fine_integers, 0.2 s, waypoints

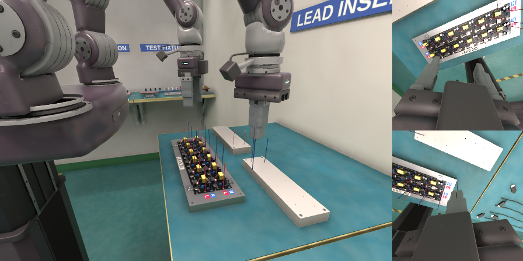R 438 -177 179, 1 0 -100, 54 -84 1, 0. L 343 42 214, 1 -1 -100, -52 -85 0, 70. Base. Camera 228 -516 326, 20 92 -35, 97 -22 -2
43797,-17734,17913,30101,8756,128,0,34338,4233,21377,30179,-8540,177,6986,0,0,0

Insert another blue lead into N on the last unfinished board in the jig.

40899,-15610,17277,30149,8784,55,0,33435,9458,22574,30292,-8547,70,6986,4,-1,0
